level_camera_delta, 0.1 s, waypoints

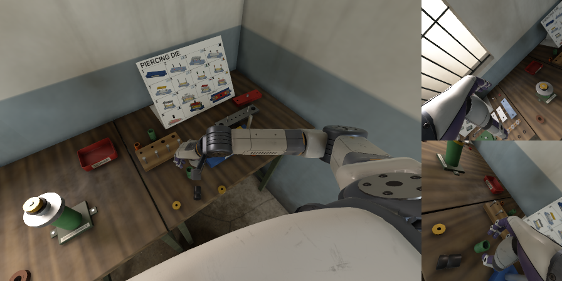R -78 586 320, 0 100 0, -90 0 43, 44, tips 14 17 124, 24 76 125, 6 76 125, -10 40 66, -22 39 59. L -595 133 -3, 0 100 0, 41 0 -91, 96, tips 15 12 123, 21 -106 124, 4 -106 125, -13 -107 122, -28 -104 102. Base. Head -24 53. Camera 1513, 0 80 60, 100 0 0

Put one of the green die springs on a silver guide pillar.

R500502500499501500501t500500500i500500500m500501500r500500500l500500500 L500500500 B500500501
